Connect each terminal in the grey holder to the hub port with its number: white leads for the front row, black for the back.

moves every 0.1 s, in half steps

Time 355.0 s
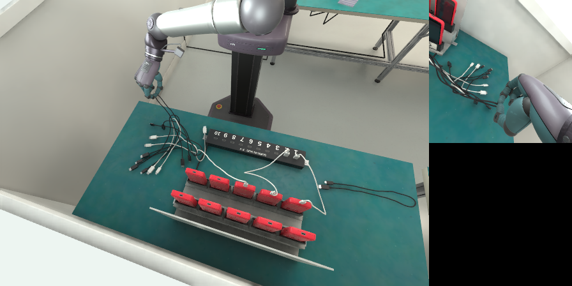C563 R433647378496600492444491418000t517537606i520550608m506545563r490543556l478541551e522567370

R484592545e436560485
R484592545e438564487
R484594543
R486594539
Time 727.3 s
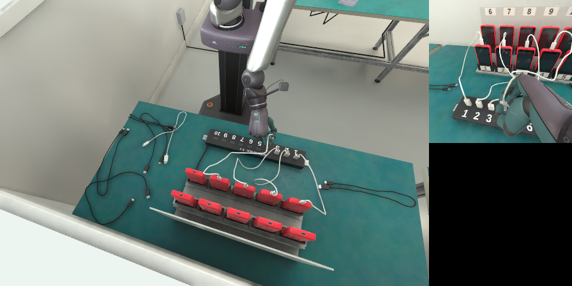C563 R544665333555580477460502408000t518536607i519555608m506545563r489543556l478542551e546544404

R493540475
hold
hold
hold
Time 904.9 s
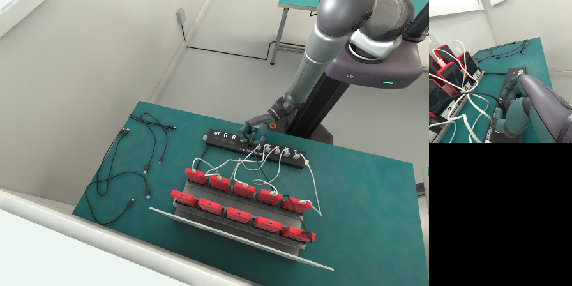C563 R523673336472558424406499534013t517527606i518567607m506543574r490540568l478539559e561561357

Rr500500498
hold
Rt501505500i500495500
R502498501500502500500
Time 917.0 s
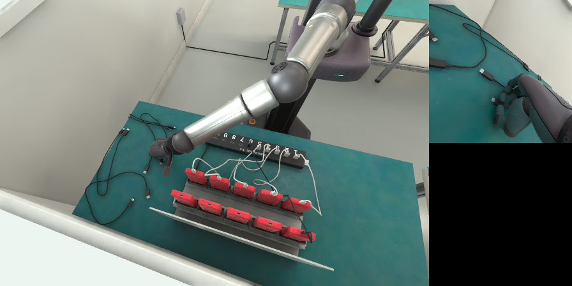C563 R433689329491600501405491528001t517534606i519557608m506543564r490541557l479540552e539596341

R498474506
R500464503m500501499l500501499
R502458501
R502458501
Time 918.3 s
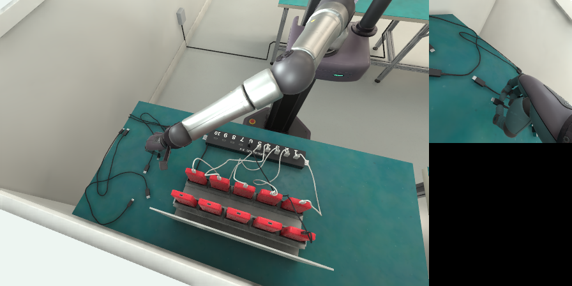C563 R433678331491600502404491526002t517534606i519557608m506545563r490542556l478541551e541586341

R535418523520464497500
R539426514524456495500i504480487
R540430507525454496500
R543432502527452497500
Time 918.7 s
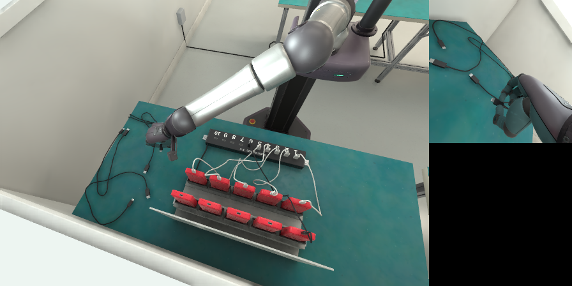C563 R438667334492599511401491505001t517534607i519557609m506545563r490543556l478541551e544571343

R547434497526452499500
R552436494526450502500
R554438490525452503500
R557438487525452506500
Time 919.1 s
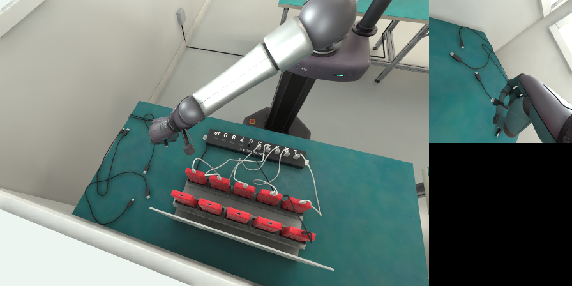C563 R445657333487597522403492478001t517534607i519556609m506545563r490543556l478541551e549558346

R559440484524452508500
R563442479524452508500
R564444477523452509500
R565446476522452511500
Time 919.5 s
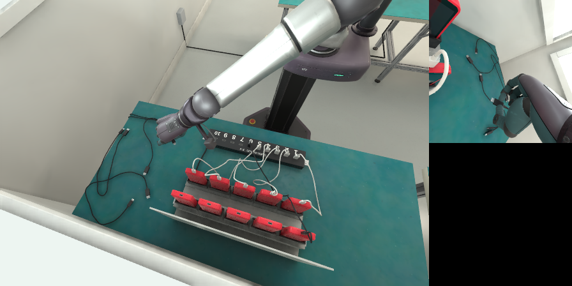C563 R453648331477593529412492454001t517534607i519556609m506545563r490543556l478541551e557548349

R566446474521450513500
R567448473521450515500
R569450471521452515500
R568452468520452517500
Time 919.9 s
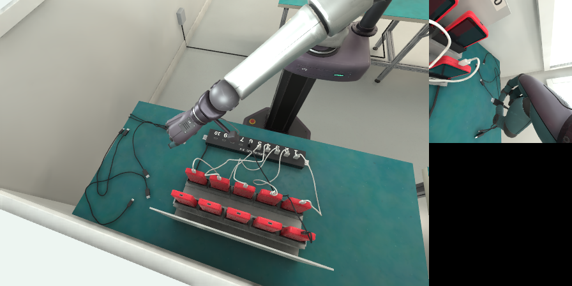C563 R463640326462587531427493432001t517534607i519556609m506545563r490543556l478541551e567541351

R569454467517452517500
R570456465516452519500
R570456465515452521500
R572458463513452522500
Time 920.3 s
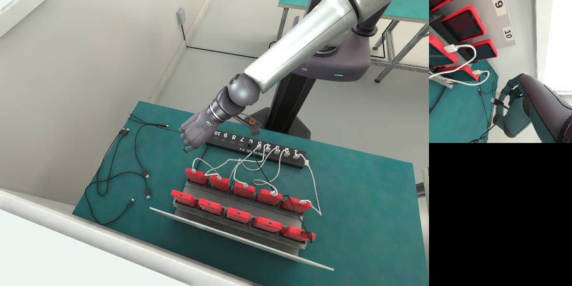C563 R472633321446580528447494415001t517534607i519556609m506545563r490543556l478541551e578536353

R570460462512452521500
R570462462511452523500
R566464464509454522500
R549474474505464516500
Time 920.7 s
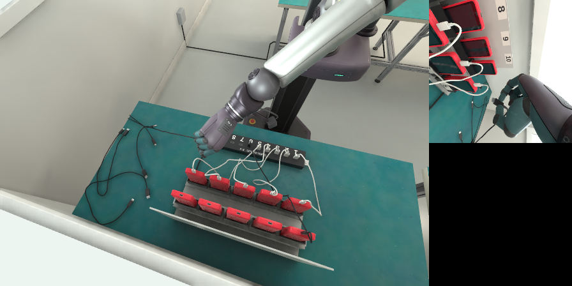C563 R482627314432571517471494405001t517534607i519556609m506545563r490543556l478541551e588533355

hold
hold
hold
hold
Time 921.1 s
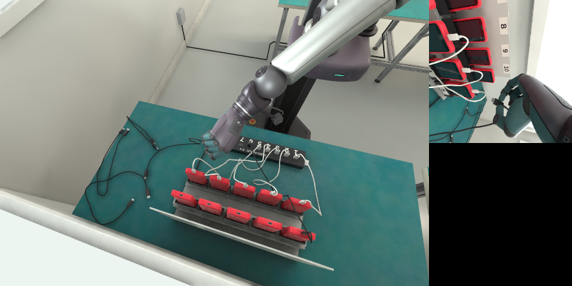C563 R486625312428568511480495402001t517534607i519556609m506545563r490543556l478541551e590532356

hold
hold
hold
hold
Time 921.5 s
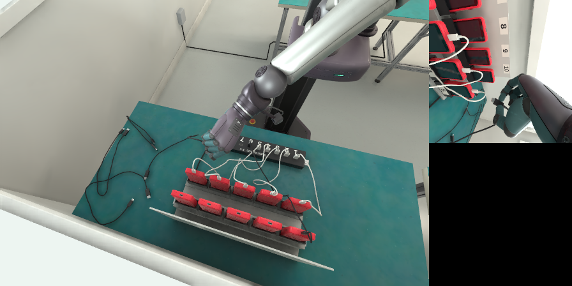C563 R486625312428568511480495402001t517534607i519556609m506545563r490543556l478541551e590532356

hold
hold
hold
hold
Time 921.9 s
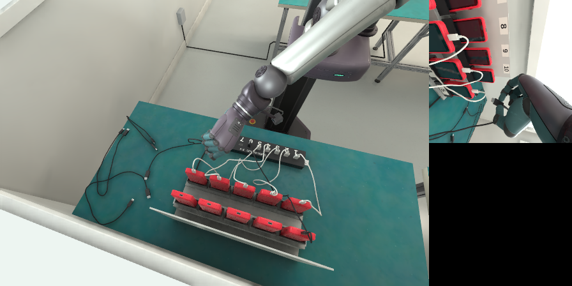C563 R486625312428568511480495402001t517534607i519556609m506545563r490543556l478541551e590532356

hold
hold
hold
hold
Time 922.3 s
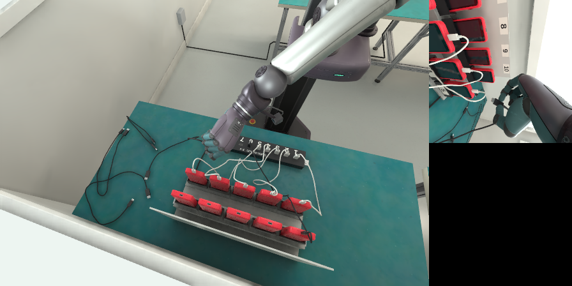C563 R486625312428568511480495402001t517534607i519556609m506545563r490543556l478541551e590532356

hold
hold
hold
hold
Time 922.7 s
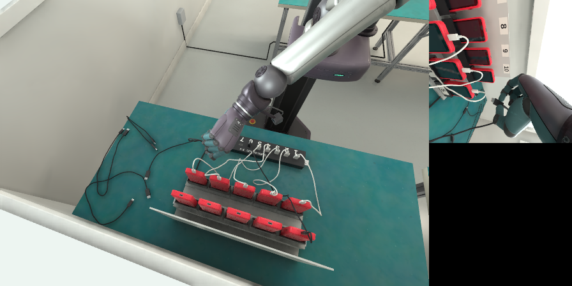C563 R486625312428568511480495402001t517534607i519556609m506545563r490543556l478541551e590532356

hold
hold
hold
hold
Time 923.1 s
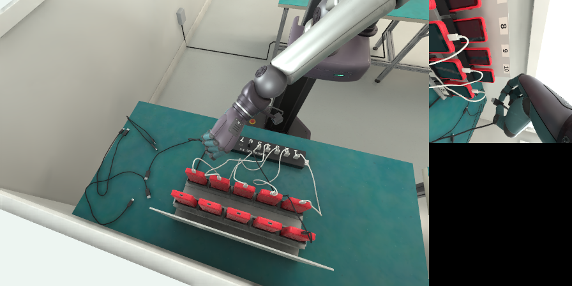C563 R486625312428568511480495402001t517534607i519556609m506545563r490543556l478541551e590532356

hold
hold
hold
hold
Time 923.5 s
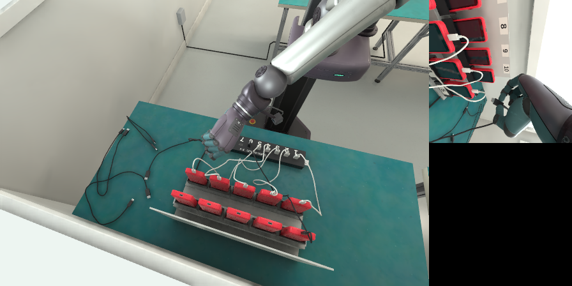C563 R486625312428568511480495402001t517534607i519556609m506545563r490543556l478541551e590532356

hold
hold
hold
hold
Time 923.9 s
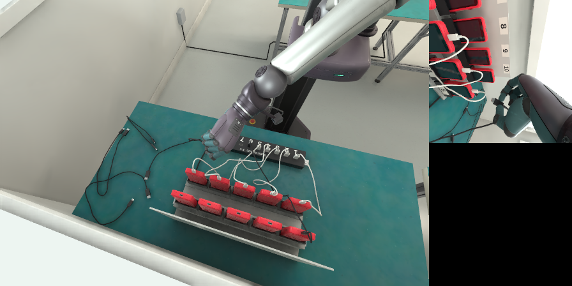C563 R486625312428568511480495402001t517534607i519556609m506545563r490543556l478541551e590532356

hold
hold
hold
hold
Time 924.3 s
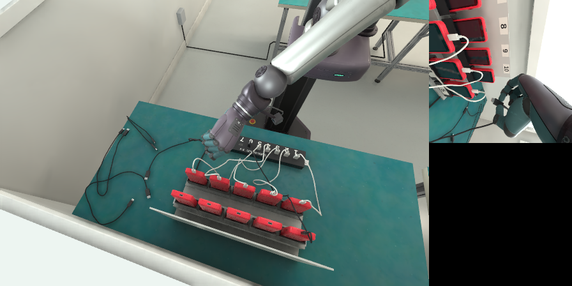C563 R486625312428568511480495402001t517534607i519556609m506545563r490543556l478541551e590532356

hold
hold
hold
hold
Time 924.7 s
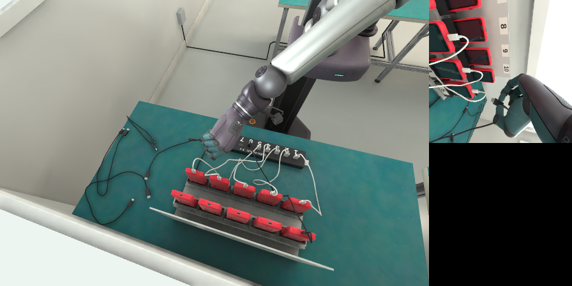C563 R486625312428568511480495402001t517534607i519556609m506545563r490543556l478541551e590532356

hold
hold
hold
R519490491501486508500
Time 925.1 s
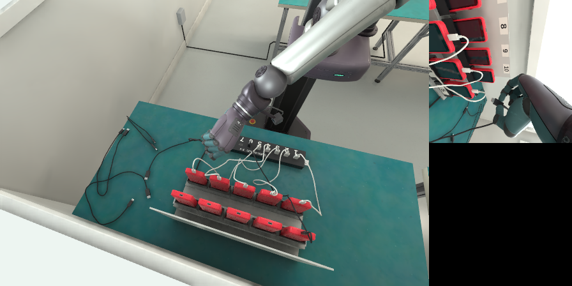C563 R486625312428568511480495402001t517534607i519556609m506545563r490543556l478541551e590532356

R538482478501472516500
R557474467502460521500
R564472460502454524500
R565472459501452526500t503519487
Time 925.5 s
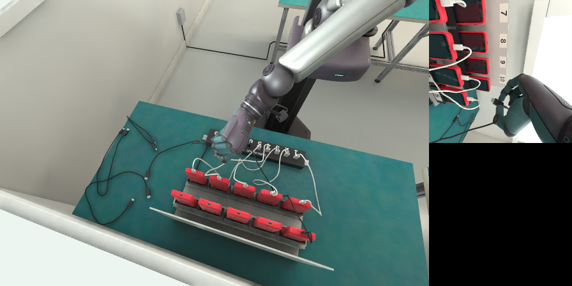C563 R492622307421562499497495400001t517534607i519556609m506545563r490543556l478541551e595532357

R565474456499450524500
R562476456497452525500
R560476455495452524500
R559480457494452525500e516512489
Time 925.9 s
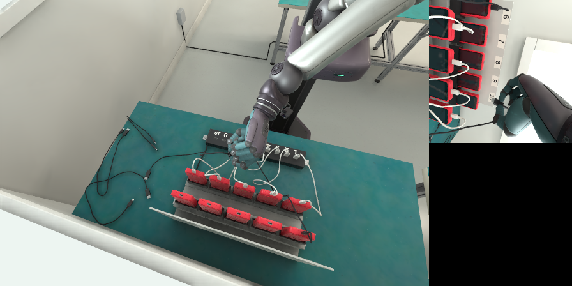C563 R502617299417551478523495403001t517534607i519557609m506545563r490543556l478541551e599532358

R558480455492450524500e509514484
R556484454491450523500e503518480
R554486453489450522500
R550488452486450522500
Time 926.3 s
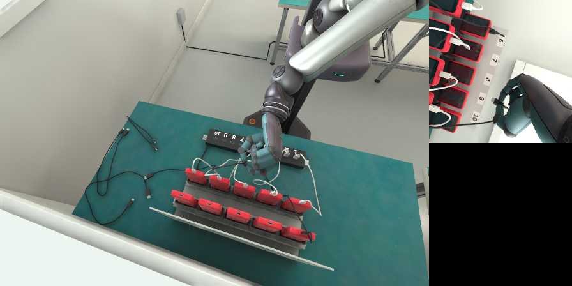C563 R510614291420539455548496412001t517534607i519557609m506545563r490543556l478541551e601534355

R548490451486450522500
R546494452485452521500
R543498452484452518500
R541500451483452517500
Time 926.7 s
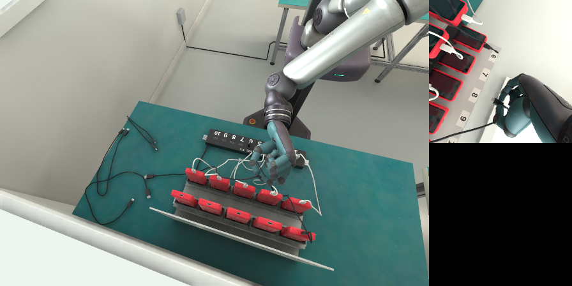C563 R518613282430526433569497427001t517534607i519557609m506545563r490543556l478541551e598538351

R536504452481450516500
R532506449479450515500
R528510449479450515500
R522516449478450513500
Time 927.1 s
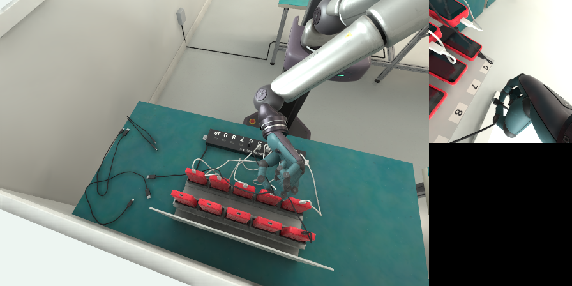C563 R524613274448514416585497447001t518534607i519557609m506545563r490543556l478541551e591546344

R518522449477452511500
R511536441478458509500
R506546435482466507500
R502540447489478504500
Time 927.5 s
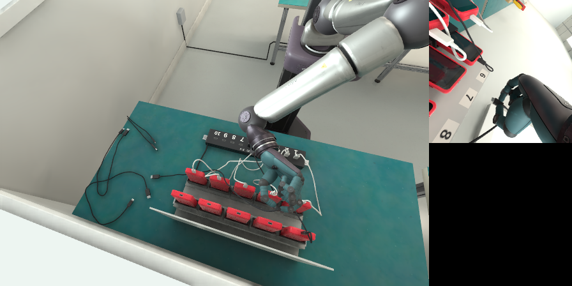C563 R527617264468502405595498468001t518534607i519557609m506545563r490543556l478541551e582557337

hold
R498508489497494500500
hold
hold
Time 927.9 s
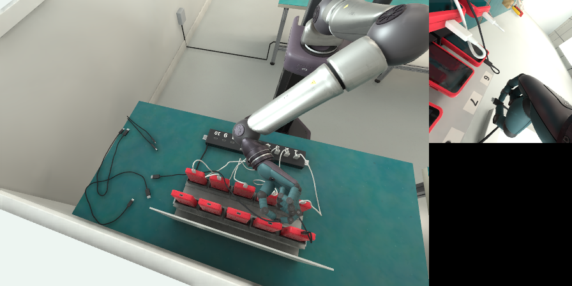C563 R527620260474499404596498474001t518534607i519557609m506545563r490543556l478541551e579562335

hold
R500522503497498500500
R499542504496498499500
R499562504496498499500
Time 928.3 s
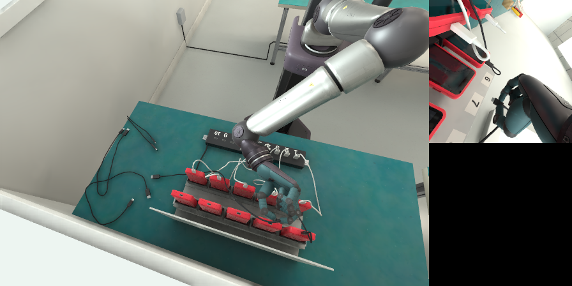C563 R528623260475499403597497475001t518534607i519557609m506545563r490543556l478541551e578564334

R499566504496498499500e480558480
R499560504496498499500e485552484
R499550504e488546486
R499534504
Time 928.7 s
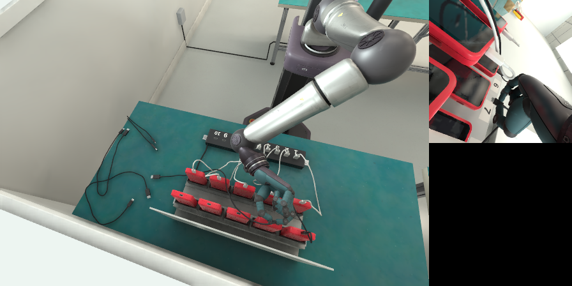C563 R527632260476497403597496476001t518534607i519557609m506545563r490543556l478541551e575572331

hold
hold
hold
hold
R500500500
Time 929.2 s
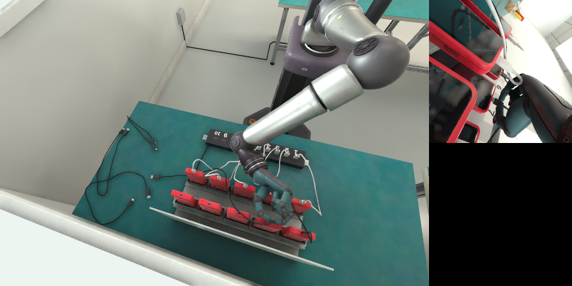C563 R527635260476496403597496476001t518534607i519557609m506545563r490543556l478541551e575574331

hold
R500502500
hold
R500504503
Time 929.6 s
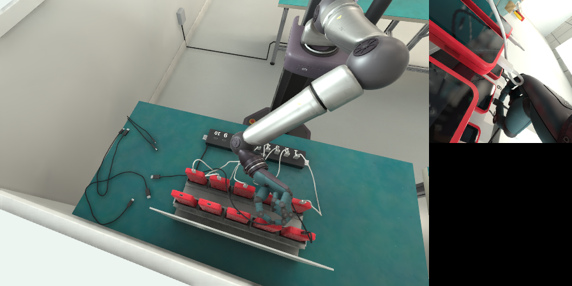C563 R527635260476496403597496476001t518534607i519557609m506545563r490543556l478541551e575574331

R500504503
R500506503
Rt502518488
hold
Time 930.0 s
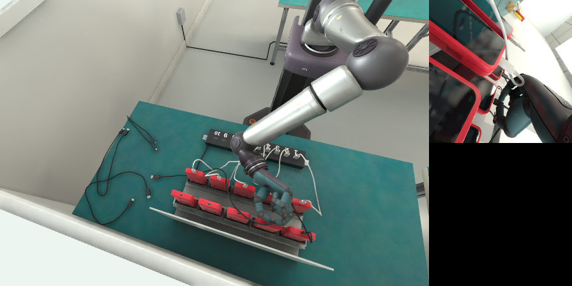C563 R528635260476496403597496476001t517534606i519557610m506545563r490543556l478541551e575574331

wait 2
R499500502
R499498502
R498496503
R498494503
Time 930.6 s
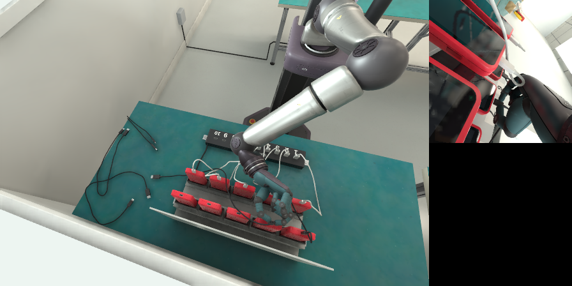C563 R527635260476496403597496476001t517534606i519557610m506545563r490543556l478541551e575574331

hold
R498494503
hold
hold
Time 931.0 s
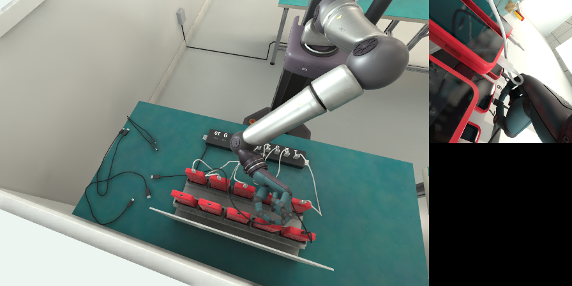C563 R527635260476496403597496476001t517534606i519557610m506545563r490543556l478541551e575574331

hold
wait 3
R502498501
hold
hold
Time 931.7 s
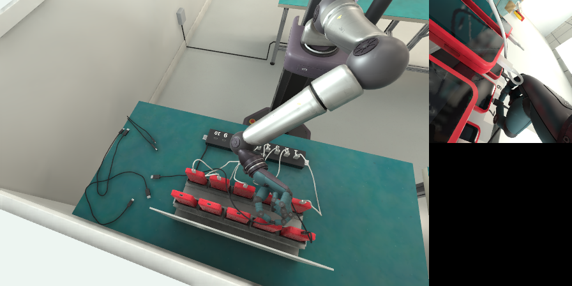C563 R527635260476496403597496476001t517534606i519557610m506545563r490543556l478541551e575574331

R500498503
R500498503500498500500
R501498506498494496500
hold
hold
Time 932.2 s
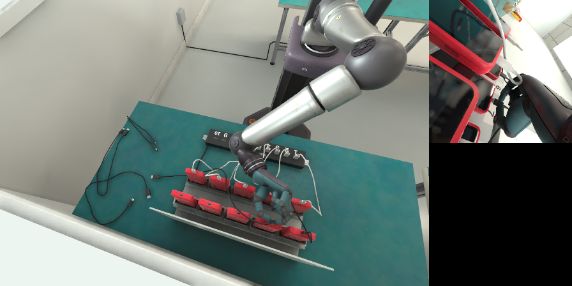C563 R527635260478496403597495478001t517534606i519557610m506545563r490543556l478541551e574574331

hold
R500500503
hold
R500502503
R499502502
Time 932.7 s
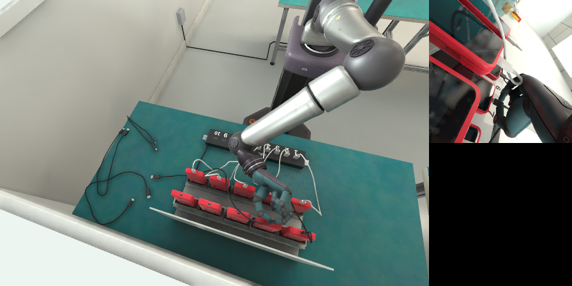C563 R528635260478496403597495478001t517534606i519557610m506545563r490543556l478541551e574574331

R499504502
hold
hold
R500502503
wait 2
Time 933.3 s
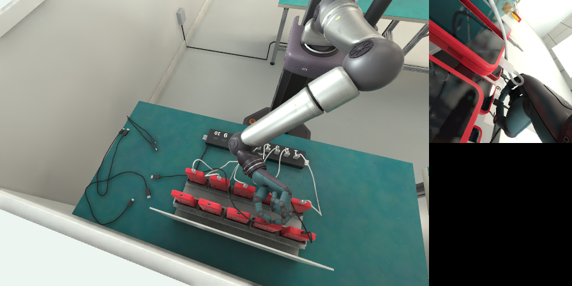C563 R528635260478496403597495478001t517534606i519557610m506545563r490543556l478541551e573575331

hold
R500498503
R500496503
R500494500
R500492500
R501494498
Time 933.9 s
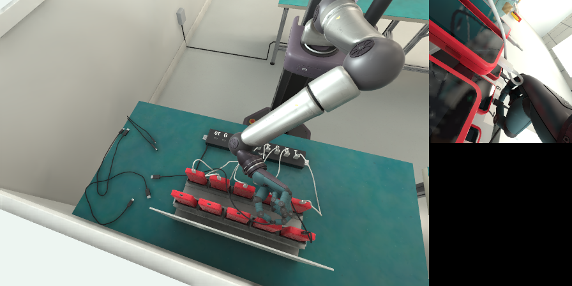C563 R528635260478496403597495478001t517534606i519557610m506545563r490543556l478541551e573574331

R501496498
hold
R500500500
hold
R499502502
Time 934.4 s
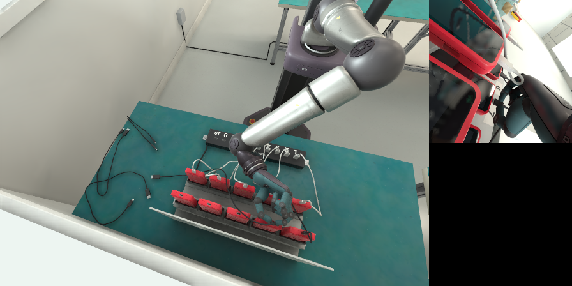C563 R528635260478496403597495478001t517534606i519557610m506545563r490543556l478541551e574574331

R499504502
hold
hold
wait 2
R500498503
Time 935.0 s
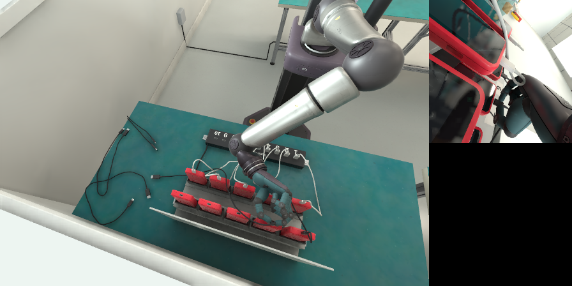C563 R528635259478496403597495478001t517534606i519557610m506545563r490543556l478541551e573575331

R500496503
R499494504
hold
R498494506
hold
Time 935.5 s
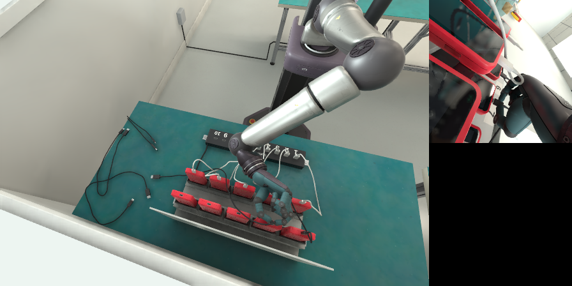C563 R528635260478496403597495478001t517534606i519557610m506545563r490543556l478541551e574574331

hold
R500500503
R499502502
hold
R499502502
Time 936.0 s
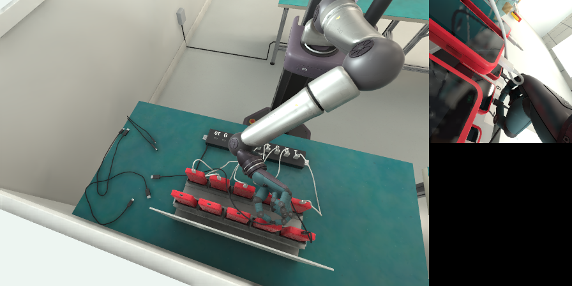C563 R527635260478496403597495478001t517534606i519557610m506545563r490543556l478541551e573575331

R498504503
hold
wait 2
R500498503
R500496503
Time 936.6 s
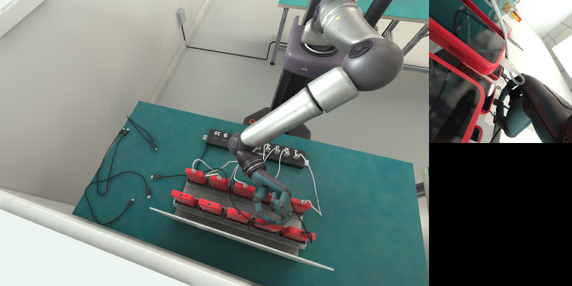C563 R527635260478496403597494478001t517535606i519557610m506545563r490543556l478541551e573575331

R499494504
R501492506
hold
R501496506
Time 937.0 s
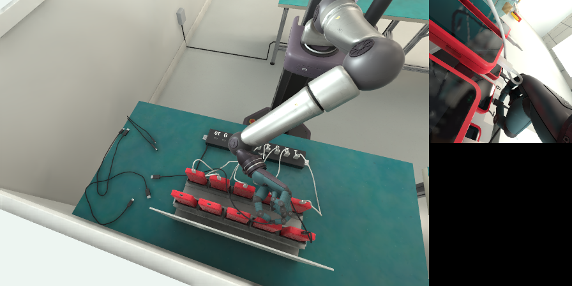C563 R527635260478496403597495478001t517534606i519557610m506545563r490543556l478541551e573574331

hold
R499500504
R499502504
hold
R499504502
